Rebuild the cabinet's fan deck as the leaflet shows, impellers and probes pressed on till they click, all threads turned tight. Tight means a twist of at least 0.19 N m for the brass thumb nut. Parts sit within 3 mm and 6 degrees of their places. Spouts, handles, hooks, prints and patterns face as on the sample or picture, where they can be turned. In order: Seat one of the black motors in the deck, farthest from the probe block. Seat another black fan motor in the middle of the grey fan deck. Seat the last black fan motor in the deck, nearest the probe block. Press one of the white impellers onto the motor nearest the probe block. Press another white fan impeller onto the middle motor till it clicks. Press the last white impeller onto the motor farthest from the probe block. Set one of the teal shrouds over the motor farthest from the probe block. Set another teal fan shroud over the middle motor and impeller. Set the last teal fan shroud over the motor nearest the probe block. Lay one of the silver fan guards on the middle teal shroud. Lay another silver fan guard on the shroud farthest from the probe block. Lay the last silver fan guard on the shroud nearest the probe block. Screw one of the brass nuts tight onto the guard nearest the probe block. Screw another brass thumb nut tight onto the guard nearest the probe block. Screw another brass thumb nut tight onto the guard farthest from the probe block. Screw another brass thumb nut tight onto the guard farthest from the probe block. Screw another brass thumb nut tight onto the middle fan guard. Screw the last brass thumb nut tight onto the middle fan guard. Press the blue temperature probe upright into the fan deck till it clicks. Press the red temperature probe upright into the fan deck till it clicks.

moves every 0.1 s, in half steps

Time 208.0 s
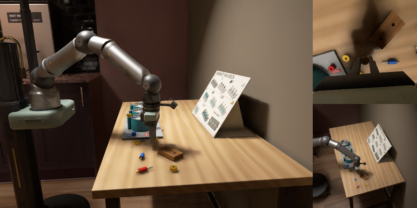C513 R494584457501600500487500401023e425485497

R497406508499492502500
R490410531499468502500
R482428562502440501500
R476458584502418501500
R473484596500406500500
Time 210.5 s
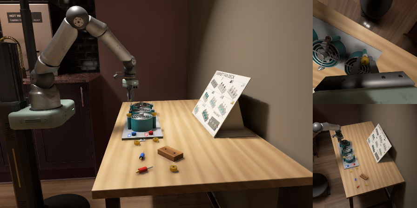C513 R460568570500600500440500580023e410457517

R500502500
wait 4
R500502500
R499504497
R499506497
R500508500
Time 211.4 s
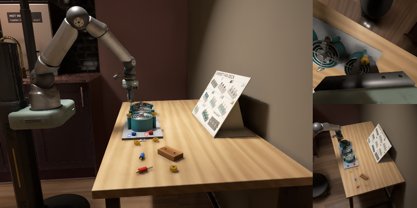C513 R460569569500600500440500580023e410457517

R500510500
R500510500
R500512500
R500508500
R500500500
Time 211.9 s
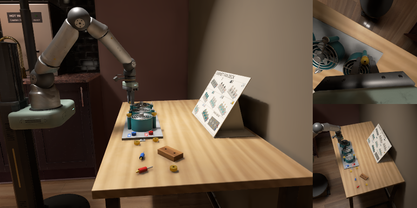C513 R460571570500600500440500580023e412458517

hold
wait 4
R501500498500546500500
R501500498500590500500
R501500498500606500500
R501500498500608500500
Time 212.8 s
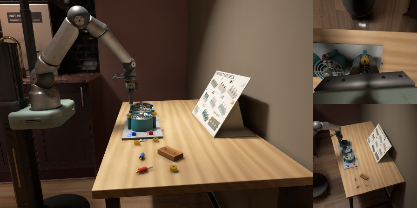C513 R460571570500600500490500600023e410455522

R501500498498608499500
R501500498498608499500
R502500497498608499500
R502500497498608499500
R502500497498608499500
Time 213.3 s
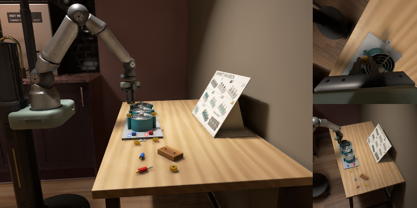C513 R460572570500600500580500560023e406451533

R500500496498608499500
R500500496498608499500
R500500496499608502500
R500500496499608502500
R500500496497608501500
